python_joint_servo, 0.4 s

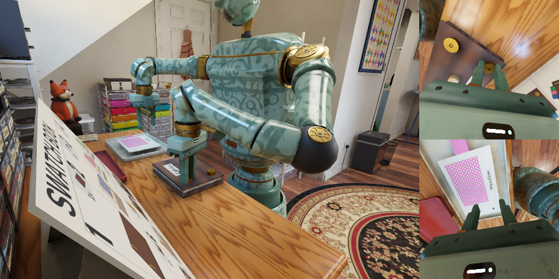R joints 106 65 -98 131 -124 103 -55, 401 -257 110, 0 1 -100, -100 0 0, 44. L joints 66 33 -61 116 115 -137 -125, 447 135 47, 1 0 -100, 93 38 1, 22. Torso joints 225. Base. Camera 714 567 317, -59 -75 -31, -79 61 2
right.servo_j([1.856, 1.127, -1.706, 2.292, -2.163, 1.794, -0.964])
right.gripper.move(0.044)
left.servo_j([1.145, 0.574, -1.071, 2.026, 2.007, -2.395, -2.181])
left.gripper.move(0.022)
torso.move(0.225)
base.move(0.000, 0.000, 0.000)

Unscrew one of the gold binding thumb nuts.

right.servo_j([1.857, 1.127, -1.705, 2.292, -2.162, 1.795, -0.964])
left.servo_j([1.242, 0.613, -1.184, 2.030, 1.968, -2.244, -1.329])
left.gripper.move(0.000)
